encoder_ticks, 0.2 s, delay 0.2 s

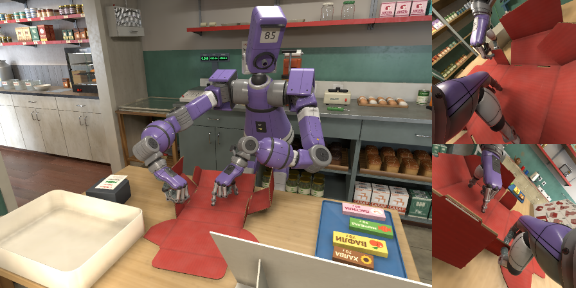R joints 103 20 -65 34 103 -76 -90, 660 -138 48, 14 2 -99, -4 100 1, 0, tips 18 38 106, 19 52 108, 7 43 68, -10 40 60. L joints 70 22 -56 108 25 -78 35, 508 -19 13, 2 -1 -100, -89 46 -2, 73, tips 15 15 122, 15 -103 125, 6 -43 74, -10 -40 66. Torso joints 381. Base. Camera 1382 333 580, -86 -37 -34, -39 92 -3
3222,2278,1303,2437,3223,1183,1030,0,18,38,106,19,52,108,7,43,68,-10,40,60,2843,2293,1415,3276,2338,1155,2442,73,15,15,122,15,-103,125,6,-43,74,-10,-40,66,381,0,0,2048

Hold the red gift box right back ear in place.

3238,2353,1238,2607,3236,1176,1158,0,21,57,94,24,33,93,7,43,64,-10,42,57,2831,2296,1407,3264,2330,1170,2440,58,16,5,124,17,-91,127,6,-43,74,-10,-40,65,381,0,0,2048
